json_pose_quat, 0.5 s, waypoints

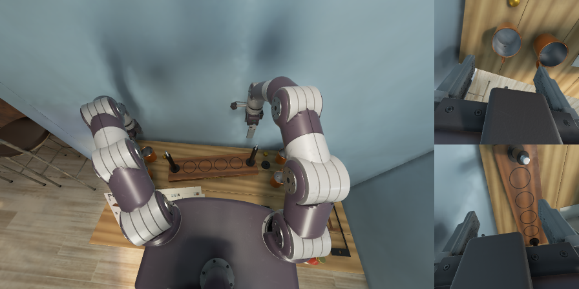R 529 -103 333, 0 0 -100, -100 -8 0, 94. L 476 496 222, 0 0 -100, -98 -17 0, 94. Base. Camera 12 8 957, 54 5 -84, 9 -100 0
{"right": {"position": [0.529, -0.103, 0.333], "rotation": [0.001, 0.735, -0.678, -0.002], "gripper": 0.094}, "left": {"position": [0.476, 0.496, 0.222], "rotation": [0.000, 0.766, -0.643, 0.001], "gripper": 0.094}, "base": [0.000, 0.000, 0.000]}

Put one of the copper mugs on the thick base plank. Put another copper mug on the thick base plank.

{"right": {"position": [0.529, -0.102, 0.265], "rotation": [0.001, 0.735, -0.678, -0.003]}, "left": {"position": [0.478, 0.497, 0.153]}}
